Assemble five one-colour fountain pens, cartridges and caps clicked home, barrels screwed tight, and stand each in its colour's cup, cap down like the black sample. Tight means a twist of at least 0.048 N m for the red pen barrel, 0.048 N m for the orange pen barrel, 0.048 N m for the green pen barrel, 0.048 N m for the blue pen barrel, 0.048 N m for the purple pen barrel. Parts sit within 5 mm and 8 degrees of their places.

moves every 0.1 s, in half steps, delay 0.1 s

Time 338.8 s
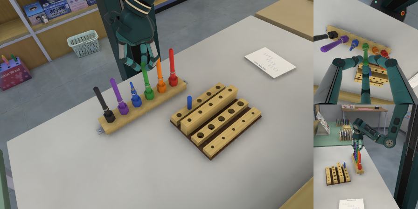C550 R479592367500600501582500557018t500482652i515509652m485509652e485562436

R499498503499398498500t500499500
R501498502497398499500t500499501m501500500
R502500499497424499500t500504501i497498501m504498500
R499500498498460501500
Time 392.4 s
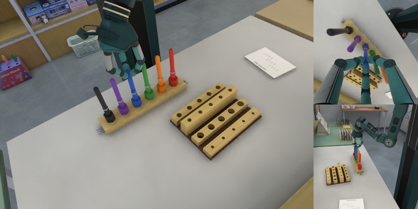C550 R469592360500600500578500562008t500488651i511506651m489506651e483561432

R501500497500608500500t500510495i487492492m513492492
R501498497500592500500t500506497i492495495m508495495
R499498498501554502500t500501499i498499499m502499499
R500498500503520501500t500499500i501500500m499500500
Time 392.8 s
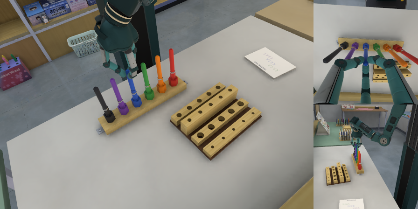C550 R469592360500600499600500504010t500487652i511507652m489507652e484559422

R501500502502504499500t500499500i501501500m499501500
R500500500500484500500t500498500i501501500m499501500
R500500500500442500500t500498500i502501500m498501500
R500500500500408500500t500498500
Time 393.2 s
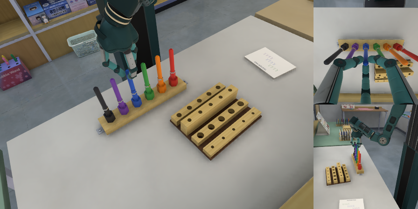C550 R469592360500600500598500520014t500484652i513508652m487508652e484560424

R501500502500394500500i502501500m498501500
R501500502499392498500t500498500i502501500m498501500
R498500501499392498500i502501500
R497500499497408499500t500503501i497498501m503498501
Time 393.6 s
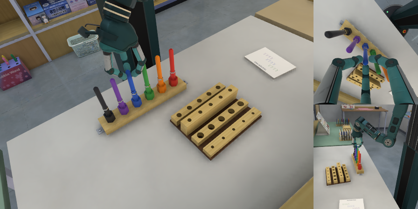C550 R469592360501600501555499583019t500482652i515509652m485509652e483562434

R499500498498446501500t500502500i496498499m503498499
R500500500498480501500t500500501i499500500m500500501
Rt500501499i499499499m501499499
R501500502499516498500t500507497i492495496m508495496
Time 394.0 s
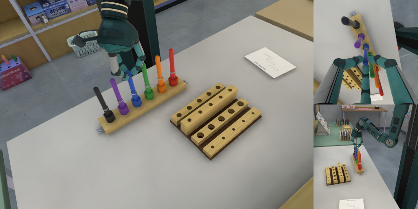C550 R469592360500600500533500595015t500484652i513508652m486508652e482562436

R501500502500558500500t500501500i500500501m501500500
R500500500500592500500t500504498i494497497m506497497
R501500497500606500500t500510496i488493493m512493493
R501500497500608500500t500514493i483490489m517490489
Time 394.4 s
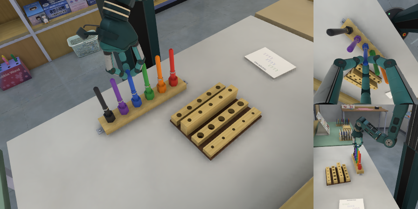C550 R469592360501600500578500562010t500486651i511506651m489506651e483561432

R501498497500608500500
R499498498500592500500t500507496i490494494m510494494
R500498500501554502500t500501499i499499499m501499499
R500500500503520501500t500499500i501501500m499501500
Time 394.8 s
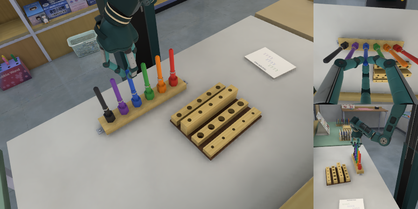C550 R469592360500600499600500504010t500486651i511506651m489506651e484559422

R500500500502504499500t500498500i502501500m498501500
R500500500500484500500t500498500i502501500m498501500
R500500500500442500500t500498500
R501500502500408500500
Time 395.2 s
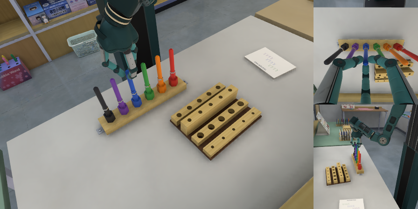C550 R469592360500600500598500520015t500484651i513508651m486508651e484560424

R501500502500394500500t500498500i502501500m498501500
R501500502500392500500t500498501i502501501m498501501
R500500500499392498500t500498501i502501501m498501501
R499500498497408499500t500503501i498499501m502499501
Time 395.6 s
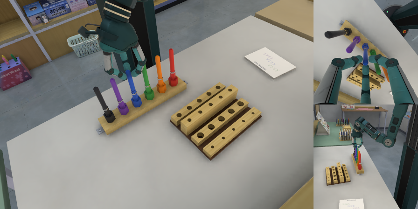C550 R469592360500600501555499584019t500482652i515509652m485509652e483562434

R499500498497446499500t500505500i497498500
R500500500500480500500t500501500i499500500m501500500
R501500502500496500500t500505498i493496497m507496497
Rt500501500i499500500m501500500
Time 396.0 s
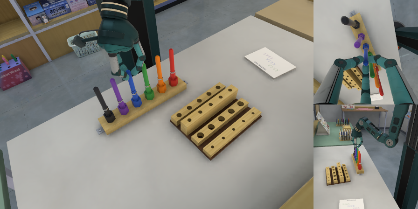C550 R469592360500600500533500594013t500485652i513507652m487507652e482562436

Rt500506498i493496497m507496497
Rt500511495i487493493m513493493
Rt500513493i484491490m516491490
R500500500500528500500t500511494i487492491m514492491
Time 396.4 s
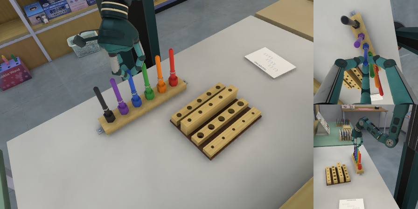C550 R469592360500600500533500594009t500487652i511506651m489506651e482562436

R500500500500570500500t500509495i489494493m511493493
R500500500500598500500t500508496i490494494m511494494
R500500500500606500500i489494494
R501500497500608500500t500510495i488493493m512493493
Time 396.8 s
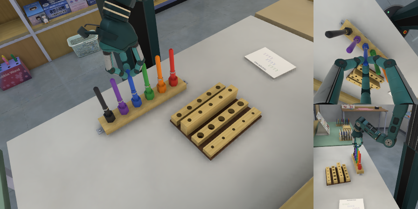C550 R469592360501600500582500557009t500487652i511506651m489506651e483561431

R501500497500608500500
R499498498501582502500t500505498i494497497m506497497
R500498500503542501500t500499500i500500501m500500501
R502500499502512499500t500499500i501501500m499500500
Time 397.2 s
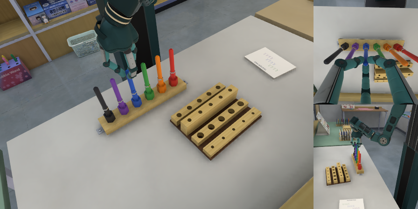C550 R469592360500600500600500503010t500487652i512507652m488507652e484559422

R500500500t500498500i501501500m499501500
R500500500500472500500t500498499i502501499m498501499
R500500500500430500500
R501500502500402500500
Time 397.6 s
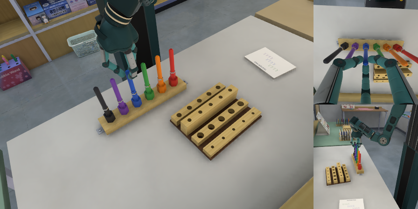C550 R469592360500600500597500525015t500484651i513508651m486508651e484560425

R499500503500394500500t500498501i502501501m498501501
R498500501500392500500t500498501i502501501m498501501
R500498500497392499500t500498501i502501501
R499498498497418499500t500504501i497498501m503498501
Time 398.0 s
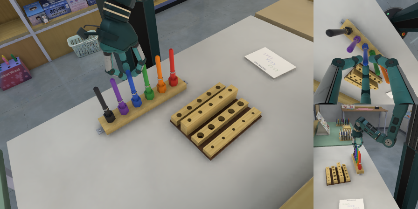C550 R469592360500600501550499587019t500482652i515509652m485509652e483562435

R499500498497458499500t500503499i496498498m505497498
Rt500502500i499499500m502499500
R501500502500498500500t500503499i497498499m503498499
R501500502500528500500t500508496i490494495m510494495
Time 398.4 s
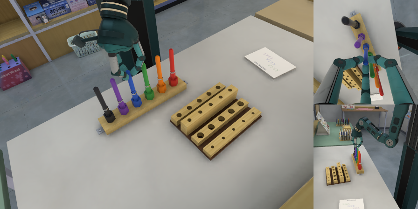C550 R469592360500600500533500594013t500485652i513508652m487507652e482562436

R501500502500570500500t500513493i483490490m516490490
R500500500500598500500t500514493i483490489m517490489
R499500498500606500500t500513494
R501500497500608500500
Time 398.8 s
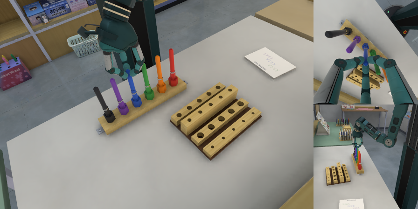C550 R469592360501600500582500558008t500488651i511506651m489506651e483561431

R502500499500608500500t500512494i485491490m516491490
R502498499501582502500t500506497i492496496m508496496
R500498500503542501500t500500499i500500501m500500501
R500500500502514499500t500499500i501500500m499500500
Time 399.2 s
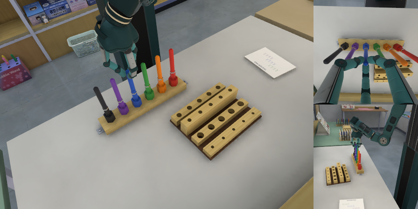C550 R469592360500600500600500503010t500487651i512507652m489507652e484559422

Rt500499500i501501500m499501500
R500500500500472500500t500498500i501501499m498501499
R500500500500428500500i502501499
R500500500500402500500
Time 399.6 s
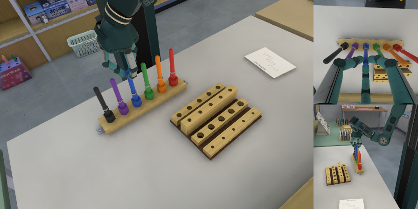C550 R469592360500600500597500526014t500484652i513508651m487508651e484560425

R501500502500394500500t500499500i502501500m498501500
R501500502500392500500t500498501i502501501m498501501
R500498500497392499500i503501502
R499498498497418499500t500503501i498499501m502499501
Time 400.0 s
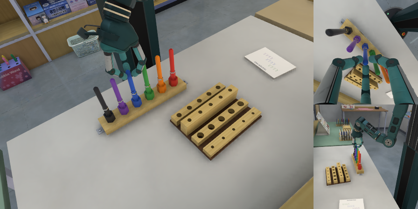C550 R469592360500600501550499586019t500483652i516509652m485509652e483562435

R497500499497458499500m503498500
R500500500500486500500i496498500
R500500500500498500500t500504498i495497498m505497498
R500500500500528500500t500509496i489494495m510494495
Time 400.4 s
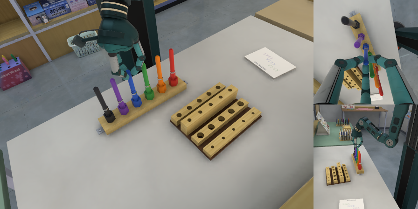C550 R469592360500600500533500595012t500486653i513507652m487507652e482562436

R501502502500570500500t500510495i488493493m512493493
R501500502500598500500t500508496i489494494m511494494
R500500500500608500500t500507497i491495495m509495495
R501500497500608500500t500506497
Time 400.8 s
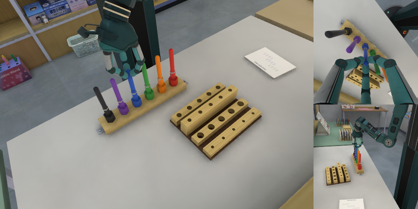C550 R469592360501600500582500557009t500488652i512507652m489506651e483561431

R501500497500608500500i492496496m508495496
R501498497501582502500t500503499i496498498m504498498
R500498500501542502500t500500499i500500501m500500501
Rt500499500i501500500m499500500
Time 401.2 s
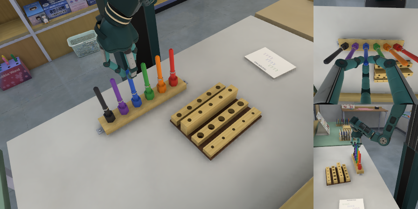C550 R469592360500600499600500503011t500487652i512507652m488507652e484559422

R500500500500502500500t500498500i501501500m499501500
Rt500498500i502501499m498501499
Rt500497499i503502499m497502499
Rt500498500i502501500m498501500
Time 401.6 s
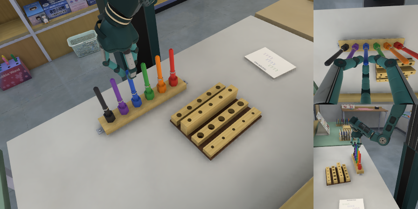C550 R469592360500600499600501502016t500484652i514508652m486508651e484559422

R500500500502494499500t500497500m498501500
R500500500502460499500t500498501i501501501m499501501
R501500502500420500500
R501500502499398498500m499501501
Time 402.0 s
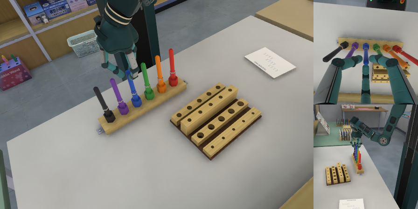C550 R469592360500600501595500531020t500481652i516509652m484509652e484560426

R499500503499394498500t500499500
R498500501497392499500
R500500500498398501500t500502500i498499500m502499500
R499498498498430501500t500505500i496498500m504497500
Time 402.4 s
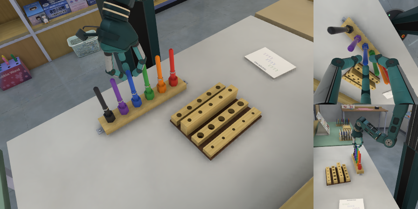C550 R469592360500600501546499589021t500481652i516509652m484509653e482562435

R499498498497468499500
Rt500502499i497498498m504498498
R501502502500504500500t500507497i491495495m509495495
R501502502500540500500t500511495i486492492m514492492
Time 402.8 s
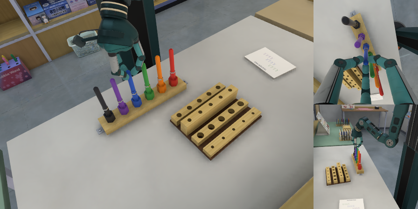C550 R469592360500600500534500594011t500486652i512507651m488507652e482562436

R501500502502580499500t500513494i483490490m517490490
R500500500500602500500t500513494i483490490m517490490
R499498498501608502500
R499500498501608502500t500512494i484491491m516491490
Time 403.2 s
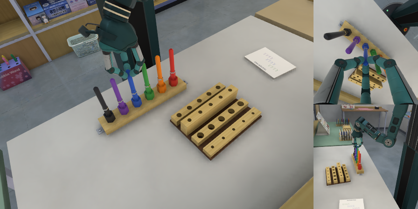C550 R469592360500600500585500552008t500487652i511506651m489506651e483561430

R501500497500604500500t500509495i488493493m513493493
R502498499500570500500t500503498i495497497m505497497
R500498500500532500500t500499500i501500500m499500500
Rt500499500
